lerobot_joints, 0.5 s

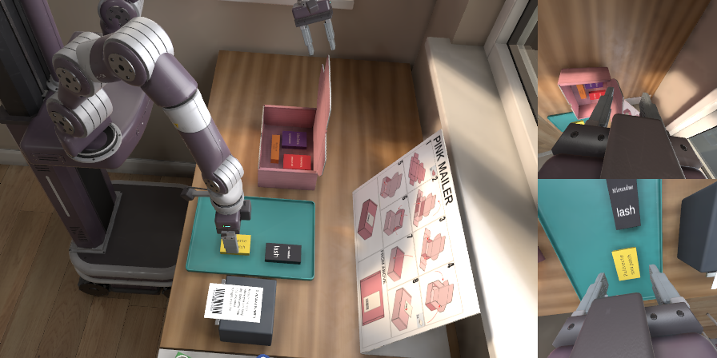R joints 26 25 21 108 5 22 -31, 399 -344 808, 7 0 -100, 0 -100 0, 75. L joints 5 43 -18 97 30 42 61, 592 155 961, 34 -31 -89, 93 -2 37, 48. Torso joints 608. Base. Camera 472 -904 1766, 0 60 -80, 100 5 4
{"right_j1.pos": 25.8, "right_j2.pos": 25.4, "right_j3.pos": 20.5, "right_j4.pos": 108.2, "right_j5.pos": 5.2, "right_j6.pos": 22.1, "right_j7.pos": -30.6, "right_grip.pos": 80, "left_j1.pos": 4.6, "left_j2.pos": 43.2, "left_j3.pos": -17.8, "left_j4.pos": 97.1, "left_j5.pos": 30.5, "left_j6.pos": 42.0, "left_j7.pos": 60.8, "left_grip.pos": 51, "t1.pos": 608.4, "forward.pos": 0.0, "left.pos": 0.0, "turn_left.pos": 0.0}

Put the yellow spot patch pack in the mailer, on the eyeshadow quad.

{"right_j1.pos": 24.6, "right_j2.pos": 36.5, "right_j3.pos": 16.7, "right_j4.pos": 106.8, "right_j5.pos": 0.7, "right_j6.pos": 19.7, "right_j7.pos": -25.3, "right_grip.pos": 37, "left_j1.pos": 4.6, "left_j2.pos": 43.5, "left_j3.pos": -18.9, "left_j4.pos": 97.6, "left_j5.pos": 30.4, "left_j6.pos": 42.2, "left_j7.pos": 60.9, "left_grip.pos": 51, "t1.pos": 607.3, "forward.pos": 0.0, "left.pos": 0.1, "turn_left.pos": 0.0}
